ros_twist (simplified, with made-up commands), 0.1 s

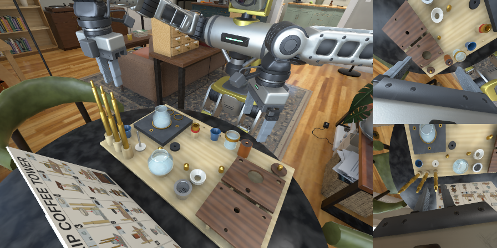R 571 -128 1076, -5 0 -100, -17 99 1, 29. L 385 231 1005, 0 0 -100, -76 -65 0, 110. Base. Camera 792 312 1296, -61 -47 -64, -64 77 4

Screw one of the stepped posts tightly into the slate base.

right_twist: {linear: {x: 0.036, y: 0.005, z: -0.013}, angular: {x: 0.04, y: -0.06, z: 0.05}}
right_gripper: {position: 0.029}
left_twist: {linear: {x: 0.000, y: 0.000, z: 0.000}, angular: {x: 0.00, y: 0.00, z: 0.00}}
left_gripper: {position: 0.110}
cmd_vel: {linear: {x: 0.000, y: 0.000}, angular: {z: 0.00}}
